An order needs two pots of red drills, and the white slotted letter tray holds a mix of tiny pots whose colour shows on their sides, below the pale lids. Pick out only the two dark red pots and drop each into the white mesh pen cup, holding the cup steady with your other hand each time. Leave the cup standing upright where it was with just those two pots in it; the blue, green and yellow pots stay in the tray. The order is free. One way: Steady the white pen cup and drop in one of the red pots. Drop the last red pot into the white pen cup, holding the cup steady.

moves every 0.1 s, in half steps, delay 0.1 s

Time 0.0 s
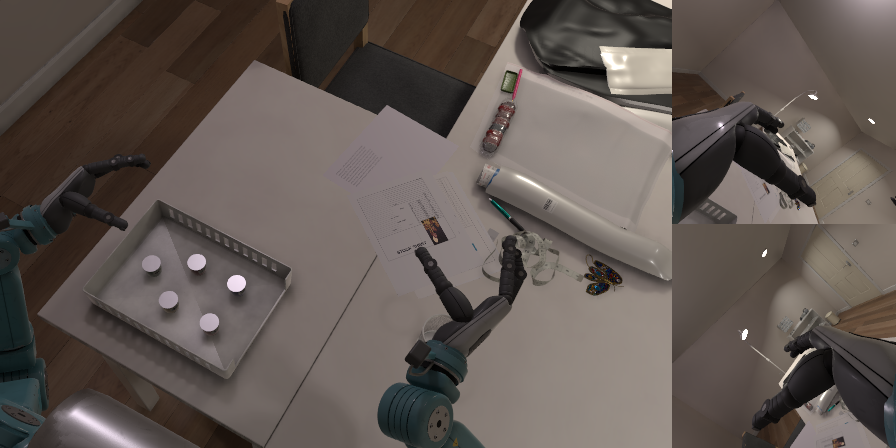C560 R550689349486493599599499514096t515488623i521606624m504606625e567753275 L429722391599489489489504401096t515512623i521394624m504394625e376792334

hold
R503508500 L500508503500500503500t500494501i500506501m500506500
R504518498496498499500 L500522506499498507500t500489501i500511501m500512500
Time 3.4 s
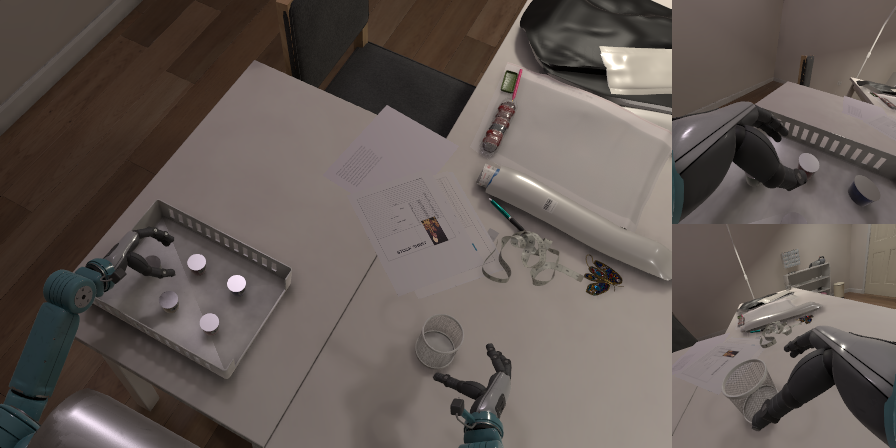C560 R574801351462556573589500546096t515488623i521606624m504606625e566775231 L428808408577562515519500402060t515490624i521416625m504416625e374800310

R476544546 L534538507t500496500i500503500m500503500
R475544545 L533538509t500494500i500505500m500505500
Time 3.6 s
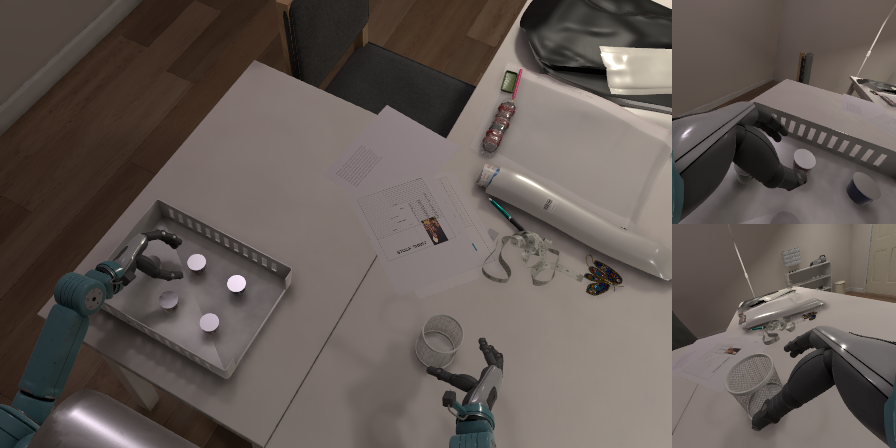C560 R572805355462556573589500546096t515488623i521606624m504606625e564779236 L432812408577562515519500402060t515490624i521416625m504416625e376801310

R476540541t500502501i500498501m500497500 L531536507i500505500
R483530530t500505501i500495501m500495500 L524526506t500495500i500505500m500505500
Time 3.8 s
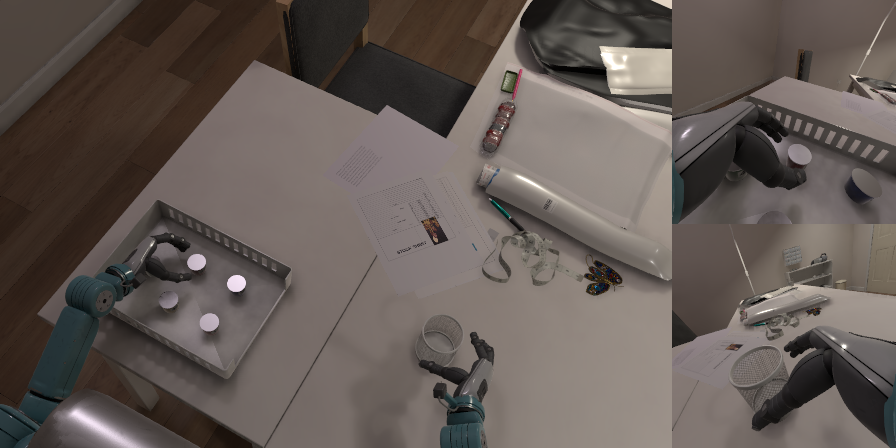C560 R569810360462556573589500546096t515488623i521606624m504606625e560783241 L436816409577562515518500402055t515488624i521418625m504418625e379802311

R489518520t500504501m500495500 L516518501t500496500i500505500m500505500
R495508509t500505501i500494500m500495500 L507508501i500505500m500505500
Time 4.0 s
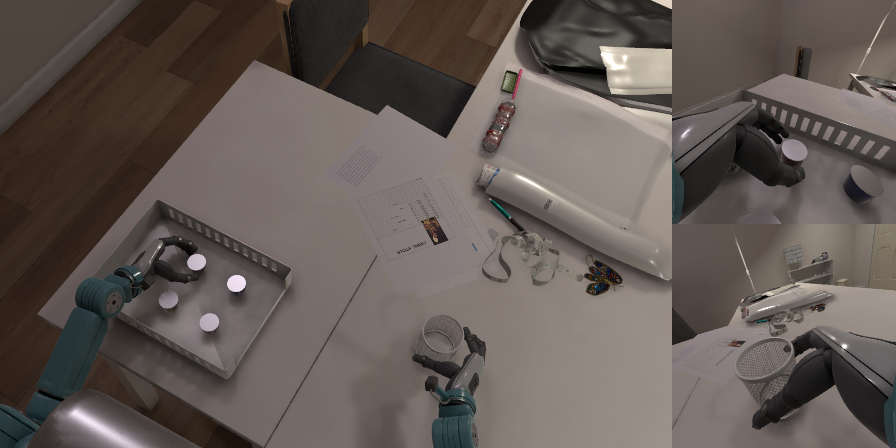C560 R567814364462556573589500546096t515490624i521603625m504604625e558785244 L438819410577562515518500402049t515485624i521421625m504421625e382803311

Rt500506500i500495500m500495500 Lt500496500i500505500m500505500
R500500500i500495500m500495500 Li500505500m500505500
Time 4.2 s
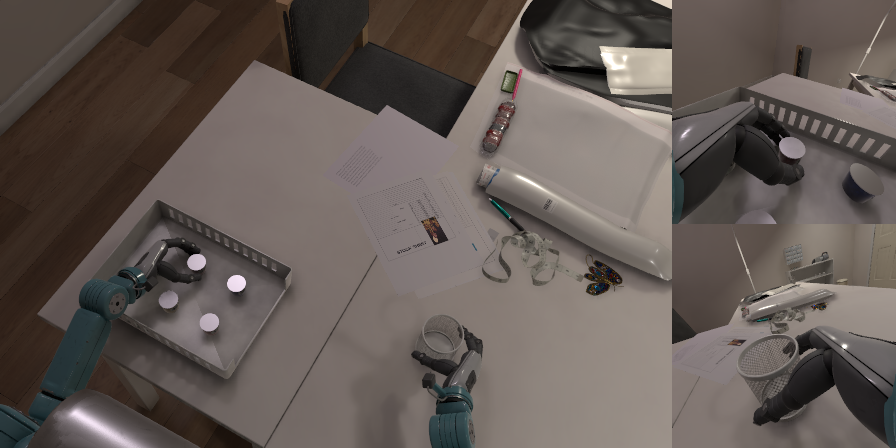C560 R566815365462556573589500546093t515493624i521600625m504601625e557786246 L439820410577562515519500402043t515483624i521424625m504424625e383803311

Rt500504500i500495500m500495500 Lt500496500i500505500m500505500
Rt500505500i500495500m500495500 Lt500496500i500505500m500505500
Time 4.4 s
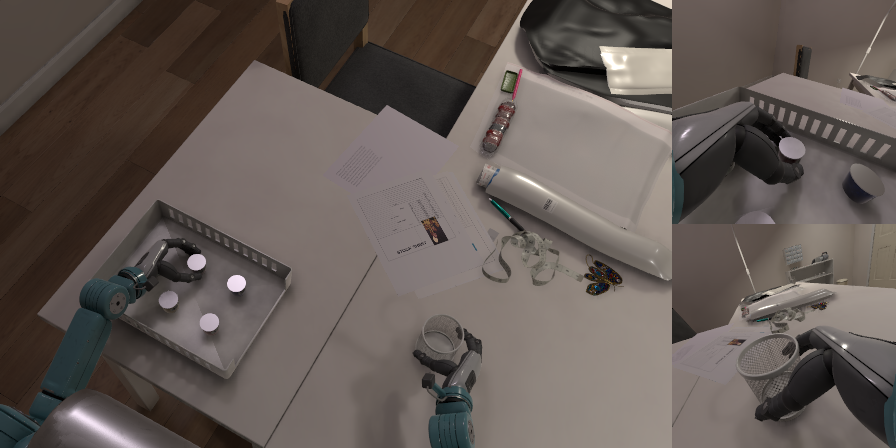C560 R566815365462556573589500546085t515497624i521596625m504598625e557786246 L439820410577562515519500402038t515481624i521427625m504427625e383803311

Rt500506500i500495500m500495500 Lt500496500i500505500m500505500
Ri500495500m500495500 Lt500496500i500505500m500505500
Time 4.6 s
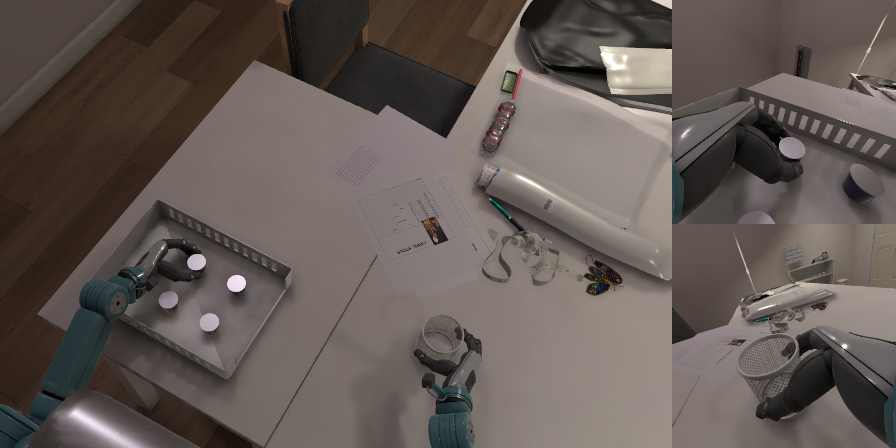C560 R566815365462556573589500546080t515499624i521593625m504595625e557786246 L439820410577562515519500402034t515479624i521430625m504430625e383803311

Rt500499500i500499500m500495500 Lt500501500i500499500m500505500
Rt500503500i500498500m500499500 Lt500497500i500502500m500500499
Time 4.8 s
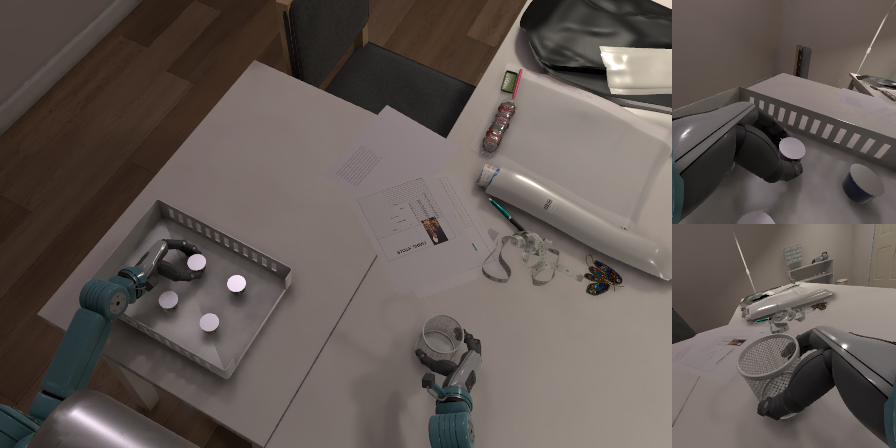C560 R566815365462556573589500546075t515501624i521591625m504592625e557786246 L439820410577562515519500402031t515478625i521432626m504433625e383803311

Rt500509501i500496501 Lt500492498i500504498m500500499
Rt500514501i500493501m500499500 Lt501488498i500507498m500501499
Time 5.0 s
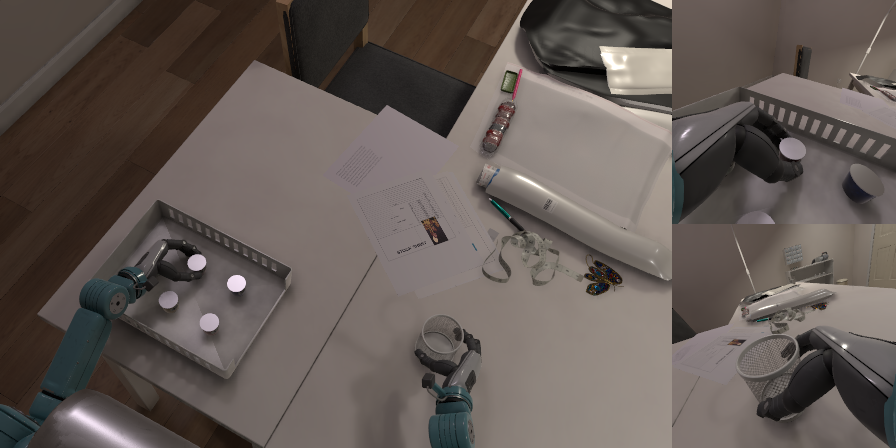C560 R566815365462556573589500546076t515500624i521590625m504591625e557786246 L439820410577562515519500402032t515479625i521432626m504433625e383803311

Rm500497500 Lt501492499i500505499
Ri500492500m500496500 L500498500i500506499m500503499
